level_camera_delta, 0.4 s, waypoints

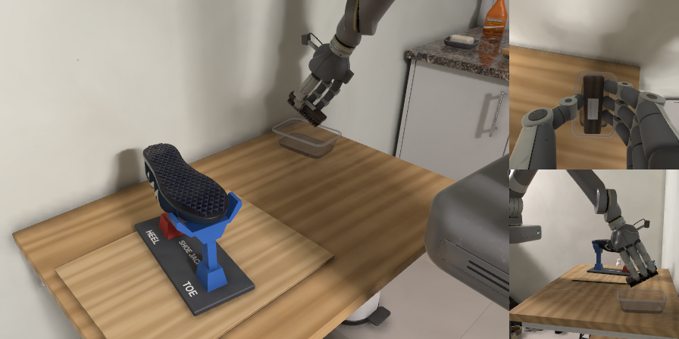R 139 440 1159, -38 87 33, 66 0 75, 28, tips 0 -28 176, 30 22 178, 0 23 177, -30 24 177. Base. Camera 588, 0 49 87, 100 1 0

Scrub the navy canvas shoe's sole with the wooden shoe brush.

R500524500500500500485t500523492i500486495m500485495r500490497 B500500500
